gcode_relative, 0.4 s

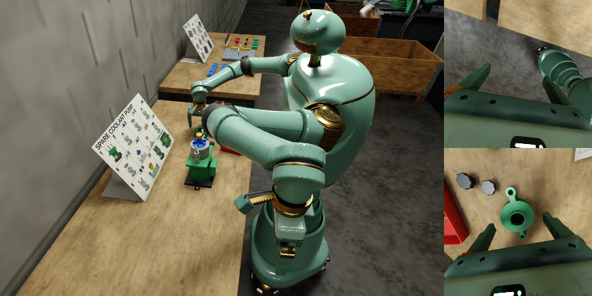R 520 -263 57, 0 0 -100, 100 -6 0, 100. L 205 580 360, 0 0 -100, 0 -100 0, 110. Base. Camera 299 899 853, 7 -78 -63, -99 -10 2

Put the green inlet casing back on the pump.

T1 G91 G1 X-0.7 Y0.0 Z-30.6 A0.0 B0.0 C0.5 S99.8
